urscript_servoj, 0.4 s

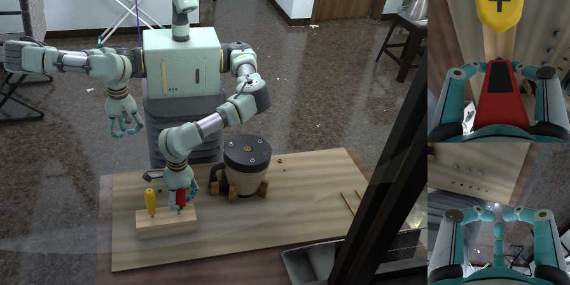R joints 128 50 -105 131 -95 104 -33, 343 -217 276, 0 0 -100, -24 -97 0, 17, tips 0 -17 132, 14 8 132, -14 8 132. L joints 101 -1 -104 69 -104 96 -109, 536 -65 151, 0 0 -100, -84 -54 0, 39, tips 0 31 146, 23 -15 146, -21 -12 146. Torso joints 302. Base. Camera 1312 -103 1046, -75 14 -65, 16 99 3
servoj([2.2356, 0.8787, -1.8293, 2.2843, -1.6639, 1.8234, -0.5674]) # right
rq_move(225) # right
set_thumb([0.000, -0.017, 0.132]) # right
set_index([0.014, 0.008, 0.132]) # right
set_middle([-0.014, 0.008, 0.132]) # right
servoj([1.7613, -0.0183, -1.8235, 1.2078, -1.8074, 1.6814, -1.8969]) # left
rq_move(186) # left
set_thumb([0.000, 0.031, 0.146]) # left
set_index([0.023, -0.015, 0.146]) # left
set_middle([-0.021, -0.012, 0.146]) # left
set_torso([0.302])
set_base([0.000, 0.000, 0.0000])

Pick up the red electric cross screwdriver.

servoj([2.2357, 0.8789, -1.8290, 2.2850, -1.6638, 1.8233, -0.5666]) # right
set_index([0.015, 0.008, 0.132]) # right
servoj([1.7822, -0.0202, -1.8186, 1.2024, -1.7963, 1.6997, -1.9103]) # left
rq_move(212) # left
set_thumb([0.000, -0.001, 0.129]) # left
set_index([-0.015, 0.011, 0.116]) # left
set_middle([0.017, 0.008, 0.116]) # left
set_base([0.000, 0.000, 0.0001])
